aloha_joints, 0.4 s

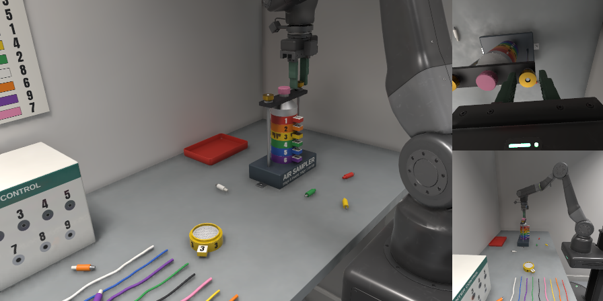R joints 22 34 72 0 74 -23, 526 -263 1051, -1 0 -100, 0 -100 0, 37. Torso joints 459. Base. Camera -73 635 1323, 65 -65 -40, -72 -69 -5
[0.389, 0.594, 1.260, -0.004, 1.295, -0.393, 0.34, 0.459, 0.000, 0.000, 0.000]

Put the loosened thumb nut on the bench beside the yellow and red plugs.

[0.390, 0.595, 1.257, -0.003, 1.297, -0.411, 0.00, 0.459, 0.000, 0.000, 0.000]
